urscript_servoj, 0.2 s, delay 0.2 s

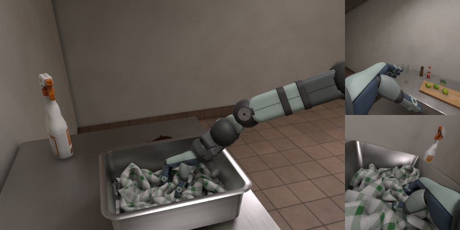R joints 99 14 -60 70 -22 11 95, 554 -645 925, 51 -1 -86, 8 -99 6, 11, tips 13 24 105, 18 47 106, 4 49 106, -11 51 103. L joints 146 57 42 125 5 17 -3, 526 98 1211, 30 -84 -45, -94 -17 -30, 81, tips 13 10 103, 18 -89 104, 3 -89 105, -11 -90 102. Torso joints 744. Camera 1036 -329 1414, -76 -48 -43, -51 86 -4
servoj([1.7304, 0.2506, -1.0488, 1.2163, -0.3859, 0.1850, 1.6614]) # right
rq_move(220) # right
set_thumb([0.013, 0.024, 0.105]) # right
set_index([0.018, 0.047, 0.106]) # right
set_middle([0.004, 0.049, 0.106]) # right
set_ring([-0.011, 0.051, 0.103]) # right
servoj([2.5472, 0.9980, 0.7335, 2.1903, 0.0927, 0.2971, -0.0515]) # left
rq_move(0) # left
set_thumb([0.013, 0.010, 0.103]) # left
set_index([0.018, -0.089, 0.104]) # left
set_middle([0.003, -0.089, 0.105]) # left
set_ring([-0.011, -0.090, 0.102]) # left
set_torso([0.744])

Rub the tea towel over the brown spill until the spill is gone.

servoj([1.7468, 0.2462, -1.0558, 1.2258, -0.3948, 0.1791, 1.6539]) # right
rq_move(255) # right
set_thumb([0.012, 0.035, 0.104]) # right
set_index([0.018, 0.039, 0.104]) # right
set_middle([0.004, 0.040, 0.105]) # right
set_ring([-0.011, 0.042, 0.103]) # right
